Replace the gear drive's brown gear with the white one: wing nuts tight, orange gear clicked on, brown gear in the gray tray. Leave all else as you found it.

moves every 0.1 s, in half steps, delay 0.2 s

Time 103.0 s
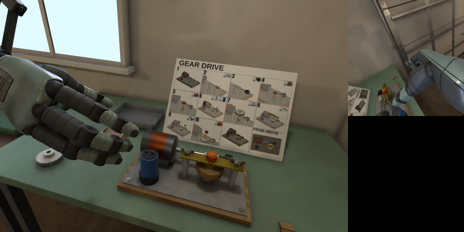C528 R477538320576554536548491413115t519487648i527625649m505626650r484626645e367550265

hold
Rm500498500
Ri497500500m500477498r500488501
Ri495500500m501448482r500451492
Ri494500499m502437455r502431465
Ri495500499m502457451r503444438
Rm502483467r504476447
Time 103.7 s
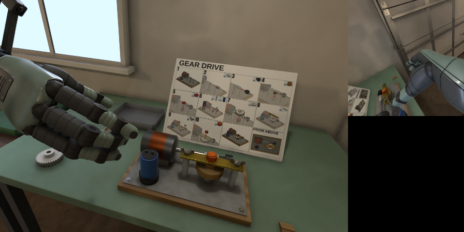C528 R477538320576554536548491413097t519487648i523624649m506582638r483588642e367550265

Rm501496487
Rm500498492r500499493
Ri500501500m500499494r500500498
R504500501495496502500t500503501i500498500r500500499
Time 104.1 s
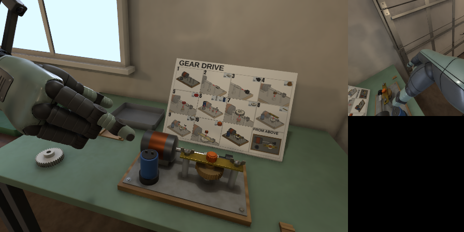C528 R477538320576554536548491413080t520487647i520620650m508553594r487549581e367550265

R511502504487488506500t500507501i500494500
R517502506480482508500t500510501i500492500
R521502508478480509500t500510500i500491500
R523504508477480511500t500510500i500491500
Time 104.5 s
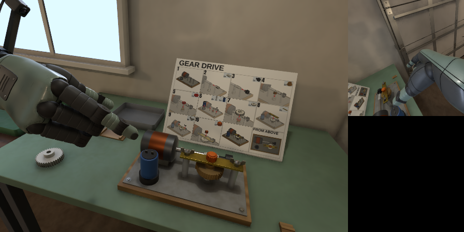C528 R479538320572559537554487417072t520493649i520615650m508552589r487549580e367550266

R523504508475480510500t500510500i500490500
R521504508474480512500t500510500i500490500
R521502508476480513500t500511500i500489500
R523502508476480513500t500511500i500489500
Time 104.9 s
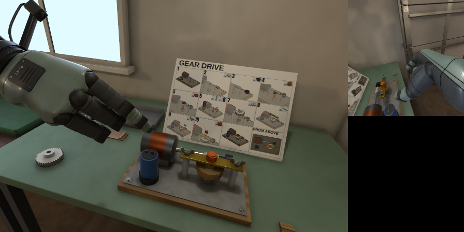C528 R484540322559573535569476432050t520507649i520600650m508552589r487549580e371551270

R522504510476480513500t500510500i500489500
R522506510474478512500t500510500i500494500
R522504510475478510500t500510500i500494500
R522504510478478509500t500501500i500498500
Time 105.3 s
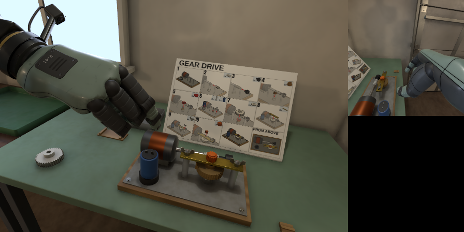C528 R487541324548583529580473446032t520519649i520588650m508552589r487549580e378551276

R524506511478478509500t500502499i500492499m500501499r500500499
R526506512476476506500t500501500i500497500m500501501r499500500
R526506512479472505500t500504500
R526508512482470502500t500504500i500501500m500500501r500500501
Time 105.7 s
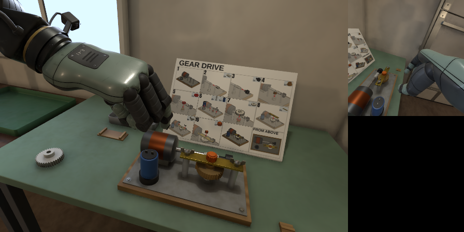C528 R492543326537591521590471467024t520525648i520582650m508552588r487549579e385550280

R524506509483470500500i500496499r501500500
R524508509484470498500i500500499
R524508511487468495500i500501500
R524508511489468494500
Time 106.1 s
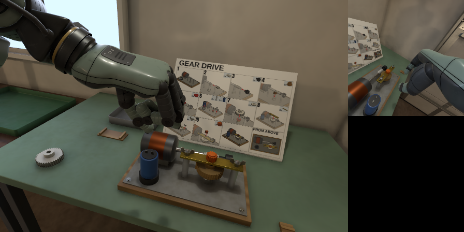C528 R498545328531594514595469493019t520529648i520581650m508552590r487549580e390549282

R524506509491468495500
R524508509491466497500
R524508509489466494500
R524506509489468494500
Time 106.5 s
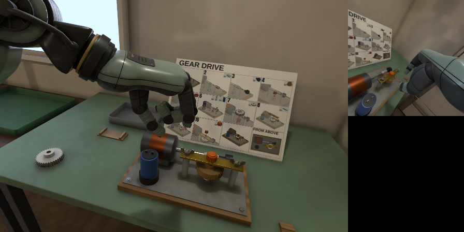C528 R503547330531594514592467520020t520529648i520583650m508553590r487548580e394548281

R524504511489468494500
R524504511491466495500
R524504509491466497500
R524502509489468496500
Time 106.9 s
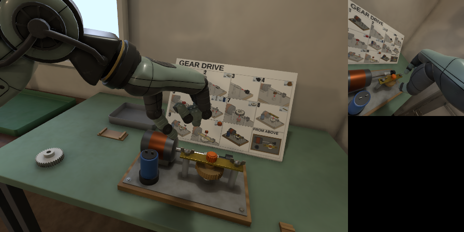C528 R510548333531594514580466549020t520529648i520583650m508553590r487548580e400547281

R526504510489468496500
R526504510490466498500
R528504510489466500500
R530504511488468504500
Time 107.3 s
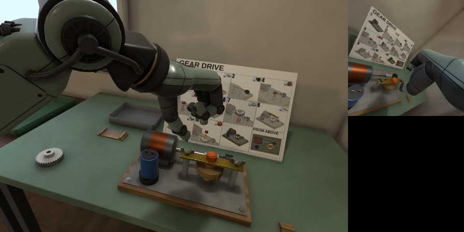C528 R515549335530594513566469569020t520529648i520583650m508553590r487548580e409544282

R531506514488470508500
R533508514489470513500
R534508512487470517500
R534508512487474519500
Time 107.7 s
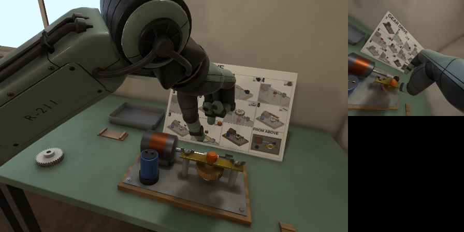C528 R521551338523597511548479585020t520529648i520583650m508553590r487548580e425536285

R533510514486476520500
R529516513487480519500
R524522511490484515500
R512520507494490511500
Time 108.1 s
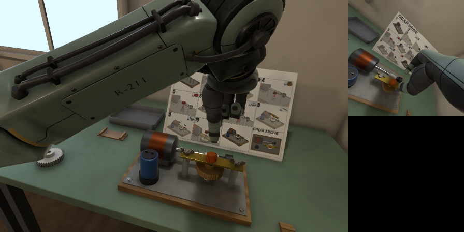C528 R528554341507600504531494595020t520529648i520583650m508553590r487548580e442522289

hold
hold
hold
hold
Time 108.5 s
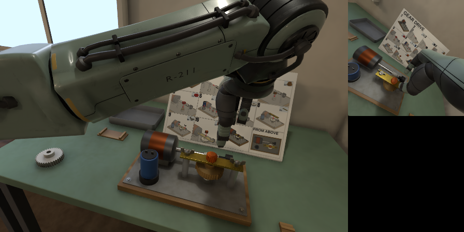C528 R530557342500600500525500597020t520529648i520583650m508553590r487548580e446518290

R502500501
hold
hold
hold
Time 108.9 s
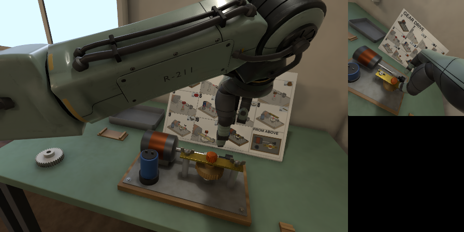C528 R530557342500600500525500597020t520529648i520583650m508553590r487548580e446518290

hold
R495522502
R492544505
R491554507
R491554507
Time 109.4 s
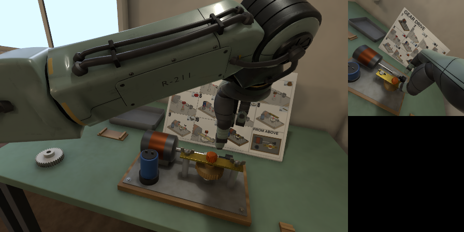C528 R530562342500600500525500597020t520529648i520583650m508553590r487548580e445519290

R492546505
R495534502t500501500i500499500
R500522500t500504500i500496500
R500514500i500496500
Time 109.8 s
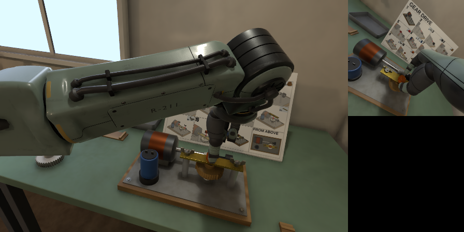C528 R528572343500600500525500597019t520529648i520582650m508553590r487548580e443521290

R500506500t499504500i500496500
Rt499503500i500496500
Rt500503500i501496500
Rt500504500i500495500
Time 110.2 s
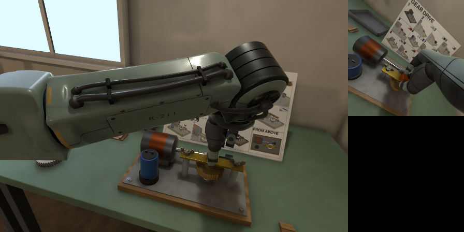C528 R528574343500600500525500597012t519534648i521578650m508552590r487548580e443522290

Ri499500500
Rt500503499i500495498
R500498500t501512497i502486496m500500497r500500497
R500488500t502521493i504477492m500499496r500500496
R498474499t502523492i504475491m500500496
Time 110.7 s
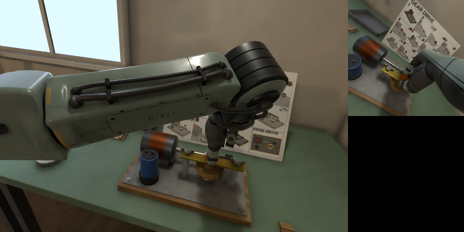C528 R528574343500600500525500597008t519537648i521575650m508553589r487549579e443522290

R496460500t502524492i504475491m500500496r500500497
R486460503m500500496r500500497
R460472517t503524492m500500496r500500497
R429486531m500500496r500500497
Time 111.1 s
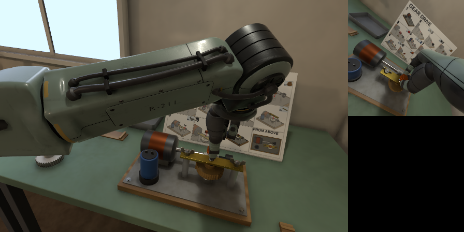C528 R527567344500600500525499597007t519537648i521574650m508553583r487549574e442522291

R409496539m500500496r500501497
R404498541499500502500t504524492m500500496r500501497
R404500541
R406502542m500501498r499501498
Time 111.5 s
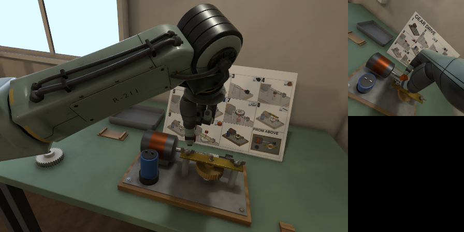C528 R506564353501600500526500597007t519537648i521574650m508553577r487550570e429532292

R406502542499500502500
R406502540
R406502540r500501499
R406502540
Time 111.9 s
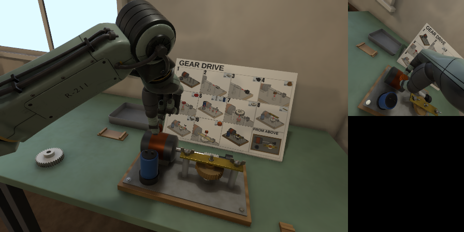C528 R488565361501600500526500597008t519537648i521574650m508554576r486550568e414540293

R409508539
R418520536
R439542527
R461562518
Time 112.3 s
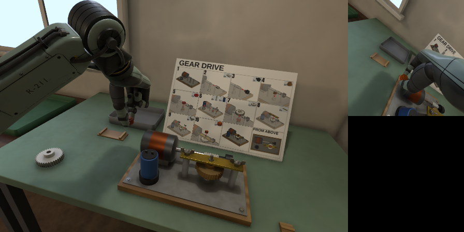C528 R466568370501600499526500597008t519537648i521574650m508554576r486551567e401545293

R480572508
R495574502
R500572500
R501570498
